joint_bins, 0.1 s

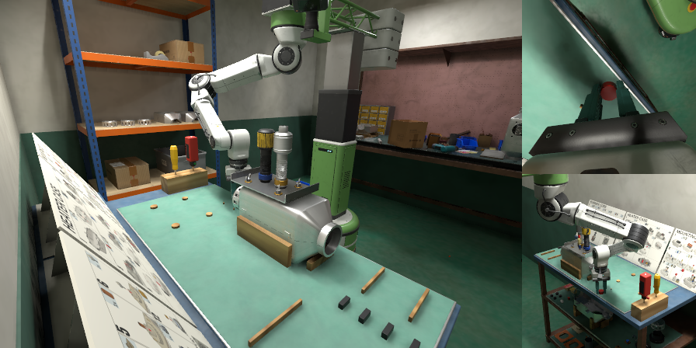R joints 53 75 -133 115 -126 61 -162, 589 12 25, 0 0 -100, -86 50 0, 28. Torso joints 507. Base. Camera 1141 735 407, -65 -70 -30, -74 67 2

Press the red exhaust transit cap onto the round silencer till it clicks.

129 130 132 133 131 133 129 1 128 128 128 128
